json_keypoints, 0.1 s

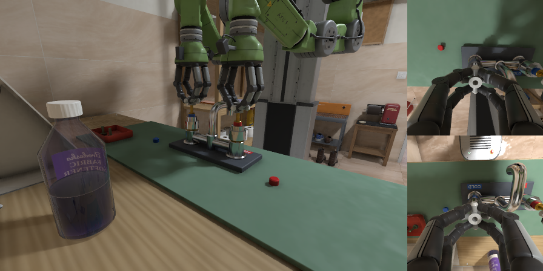R 487 -75 161, 0 0 -100, 1 100 0, 7, tips 19 -13 145, 18 11 146, -18 11 146, -18 -11 146. L 489 84 158, 0 0 -100, -1 -100 0, 7, tips 19 11 146, 18 -11 146, -18 -11 146, -18 13 146. Base. Camera 911 328 228, -73 -62 -30, -65 76 0
{"right": {"points": [487.1, -74.5, 281.0, 486.9, -88.2, 161.0, 487.2, -60.9, 161.0], "thumb": [18.7, -12.6, 145.3], "index": [18.4, 10.7, 145.5], "middle": [-18.4, 11.4, 145.9], "ring": [-18.4, -11.3, 146.1]}, "left": {"points": [488.8, 84.2, 278.1, 488.6, 70.9, 158.1, 488.9, 97.7, 158.1], "thumb": [18.8, 11.5, 146.4], "index": [18.4, -11.3, 146.5], "middle": [-18.4, -10.8, 146.4], "ring": [-18.4, 12.5, 146.3]}, "base": [0.0, 0.0, 0.000]}

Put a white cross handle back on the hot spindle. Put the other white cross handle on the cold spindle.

{"right": {"points": [487.3, -75.1, 277.3, 487.3, -85.0, 157.3, 487.5, -65.0, 157.4], "thumb": [19.1, 2.3, 138.3], "index": [17.4, -10.5, 135.4], "middle": [-19.4, -11.7, 133.9], "ring": [-19.4, 12.6, 133.2]}, "left": {"points": [488.6, 84.4, 273.4, 488.4, 74.6, 153.4, 488.7, 94.6, 153.4], "thumb": [18.8, -5.6, 138.0], "index": [18.4, 13.0, 133.3], "middle": [-18.4, 13.5, 133.9], "ring": [-18.4, -11.0, 134.4]}, "base": [0.1, -0.1, 0.000]}
